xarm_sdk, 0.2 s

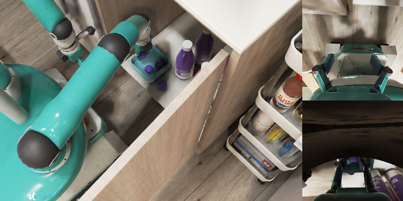R 578 1 184, 0 4 -100, 100 0 0, 31. L 328 62 337, 0 0 -100, 0 -100 0, 96. Camera 158 -579 1432, 23 30 -93, 74 -68 -4
right.set_servo_cartesian([578.2, 1.4, 184.1, -180.0, -2.1, 90.2])
right.set_gripper_position(278)
left.set_servo_cartesian([328.1, 61.8, 337.0, 179.9, 0.0, 0.0])
left.set_gripper_position(850)

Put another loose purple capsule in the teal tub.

right.set_servo_cartesian([578.7, 0.4, 180.7, -180.0, -2.1, 90.1])
right.set_gripper_position(250)
